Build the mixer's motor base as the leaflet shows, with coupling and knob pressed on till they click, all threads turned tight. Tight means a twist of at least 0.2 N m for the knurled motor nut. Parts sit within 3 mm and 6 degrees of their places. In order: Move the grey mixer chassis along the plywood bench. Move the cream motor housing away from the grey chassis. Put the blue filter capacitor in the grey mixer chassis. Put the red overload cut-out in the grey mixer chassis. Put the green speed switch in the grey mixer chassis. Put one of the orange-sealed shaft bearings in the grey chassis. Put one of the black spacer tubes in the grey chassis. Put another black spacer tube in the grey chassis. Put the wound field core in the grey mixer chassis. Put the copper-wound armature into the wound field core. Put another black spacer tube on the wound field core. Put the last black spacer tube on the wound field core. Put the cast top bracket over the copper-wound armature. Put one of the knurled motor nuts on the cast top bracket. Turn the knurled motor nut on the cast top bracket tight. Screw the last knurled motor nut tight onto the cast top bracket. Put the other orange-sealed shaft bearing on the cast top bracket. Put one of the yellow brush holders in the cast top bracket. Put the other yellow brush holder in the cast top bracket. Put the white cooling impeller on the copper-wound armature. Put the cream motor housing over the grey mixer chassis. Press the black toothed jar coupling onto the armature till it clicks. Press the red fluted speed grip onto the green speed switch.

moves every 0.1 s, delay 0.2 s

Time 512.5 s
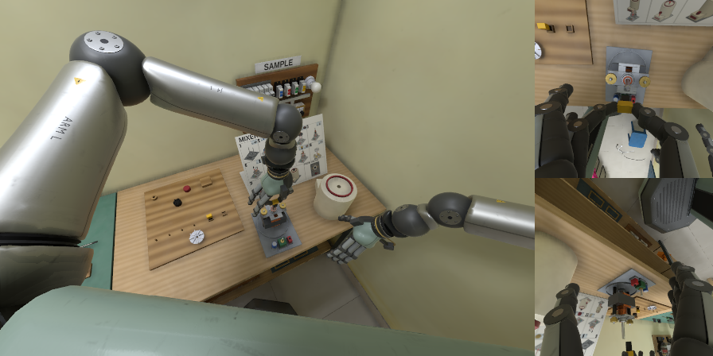C551 R556656311455588517464500407126t500424645i523574647m500574647r477574646e637556254 L504636332497600501594502535016t500519644i523422645m500485646r477423645e437532326 E507551

L498521499
L498514498501501500500
L499508499
hold
hold
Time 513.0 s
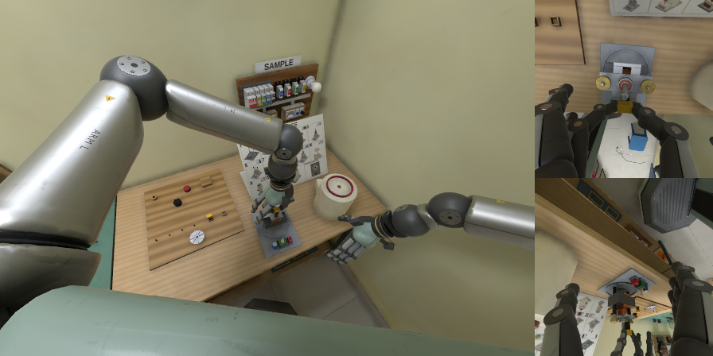C551 R557656311455588517464500407126t500424645i523574647m500574647r477574646e638556254 L505647331497600501594502535016t500519644i523422645m500485646r477423645e441540328 E507551

hold
hold
hold
L498499499
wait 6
L499500499499500499500
L498502499497500498500
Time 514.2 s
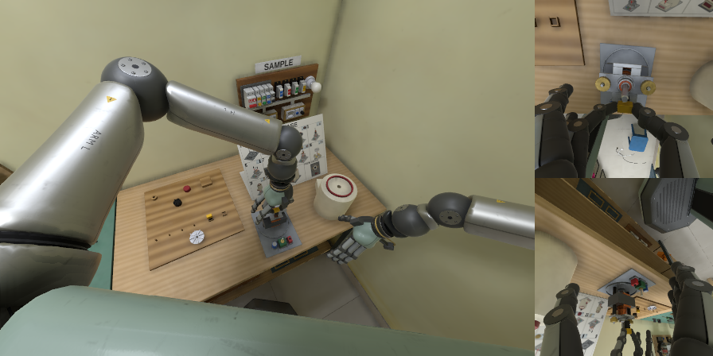C551 R557656311455588517464500407126t500424645i523574647m500574647r477574646e637556254 L504648331497600501594502535016t500519644i523422645m500485646r477423645e441540328 E507551

L498503499496501498500
L498503499495501498500
L498503499496501498500
L498504499
L499505499
